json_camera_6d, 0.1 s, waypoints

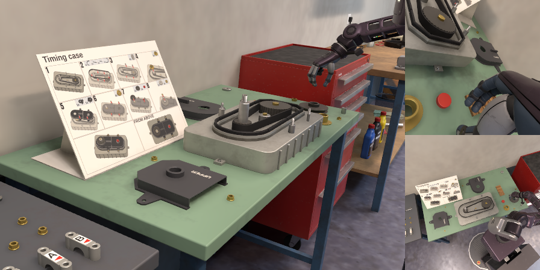R 418 -183 1604, -9 94 33, -99 -5 -14, 26, tips 12 20 104, 20 59 105, 5 59 105, -8 34 56, -18 33 50. Base. Camera 455, 7 -94 -33
{"arm": {"position": [0.418, -0.183, 1.604], "rotation": [0.112, 0.342, -0.933, -0.989, -0.048, -0.136], "gripper": 0.026, "thumb": [0.012, 0.020, 0.104], "index": [0.020, 0.059, 0.105], "middle": [0.005, 0.059, 0.105], "ring": [-0.008, 0.034, 0.056], "little": [-0.018, 0.033, 0.050]}, "base": [0.000, 0.000, 0.000]}

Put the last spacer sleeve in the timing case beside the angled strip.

{"arm": {"position": [0.418, -0.183, 1.604], "rotation": [0.112, 0.342, -0.933, -0.990, -0.047, -0.135], "gripper": 0.025, "thumb": [0.012, 0.020, 0.104], "index": [0.020, 0.059, 0.105], "middle": [0.005, 0.059, 0.105], "ring": [-0.008, 0.033, 0.055], "little": [-0.017, 0.033, 0.050]}, "base": [-0.054, -0.045, 0.002]}
